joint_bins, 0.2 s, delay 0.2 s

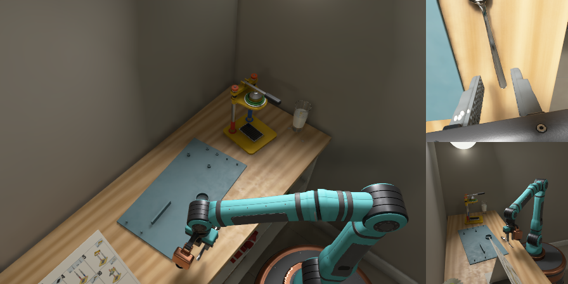R joints -56 -9 117 0 72 -66, 333 404 62, 0 0 -100, -85 -53 0, 34. Base. Camera -181 640 1347, 56 -31 -77, -49 -87 0

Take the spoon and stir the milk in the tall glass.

128 129 133 128 122 128 79 128 128 128
